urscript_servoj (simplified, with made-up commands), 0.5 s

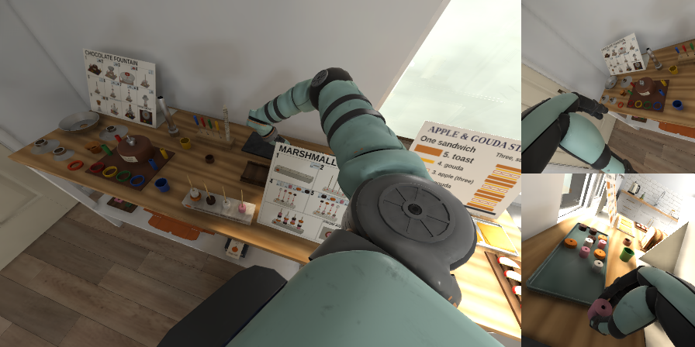R joints 90 60 -125 70 -108 99 -23, 452 -496 79, 11 -30 -95, -94 -35 0, 19, tips 13 23 104, 18 54 106, 3 54 105. L joints 136 74 -81 112 135 -107 103, 414 145 519, 0 0 -100, -100 0 0, 81, tips 13 10 103, 18 -89 104, 3 -90 105. Torso joints 265. Base. Head -39 47. Camera 107 -51 606, 46 -43 -78, -62 -78 6
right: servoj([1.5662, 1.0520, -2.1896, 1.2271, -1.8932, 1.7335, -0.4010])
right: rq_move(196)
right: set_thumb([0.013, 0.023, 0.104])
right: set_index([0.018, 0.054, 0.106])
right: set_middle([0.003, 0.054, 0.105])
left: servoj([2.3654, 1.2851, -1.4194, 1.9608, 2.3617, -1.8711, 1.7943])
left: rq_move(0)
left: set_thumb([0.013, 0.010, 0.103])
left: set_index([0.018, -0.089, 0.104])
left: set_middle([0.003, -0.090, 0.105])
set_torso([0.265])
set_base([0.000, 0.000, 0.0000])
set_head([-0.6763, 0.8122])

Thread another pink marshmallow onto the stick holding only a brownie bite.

right: servoj([1.6737, 0.9227, -2.1962, 1.3908, -2.0153, 1.6954, -0.3976])
right: rq_move(243)
right: set_thumb([0.014, 0.028, 0.103])
right: set_index([0.018, 0.049, 0.105])
left: servoj([2.3662, 1.2865, -1.4190, 1.9624, 2.3626, -1.8712, 1.7949])
set_base([0.000, 0.000, -0.0001])
